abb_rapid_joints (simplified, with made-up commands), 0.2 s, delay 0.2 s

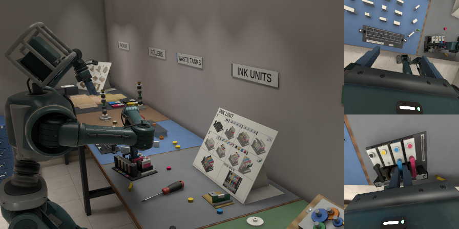R joints 80 13 -85 98 -100 93 70, 404 19 74, 1 1 -100, 24 -97 -1, 9. L joints -1 85 47 121 109 -111 35, 316 387 319, 33 -16 -93, -2 -99 16, 110. Torso joints 368. Base. Camera -49 -1510 703, 38 89 -27, 92 -40 -4
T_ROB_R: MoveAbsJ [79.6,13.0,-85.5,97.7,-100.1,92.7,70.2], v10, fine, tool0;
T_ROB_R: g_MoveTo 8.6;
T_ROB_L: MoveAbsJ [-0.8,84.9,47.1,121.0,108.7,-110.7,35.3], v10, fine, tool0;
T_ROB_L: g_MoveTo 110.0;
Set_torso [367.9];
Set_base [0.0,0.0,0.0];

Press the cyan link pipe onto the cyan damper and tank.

T_ROB_R: MoveAbsJ [77.7,12.9,-87.3,97.0,-102.3,90.9,69.8], v60, fine, tool0;
T_ROB_R: g_MoveTo 0.0;
T_ROB_L: MoveAbsJ [-1.1,85.4,46.7,120.5,108.6,-110.2,35.1], v20, fine, tool0;
Set_torso [367.1];
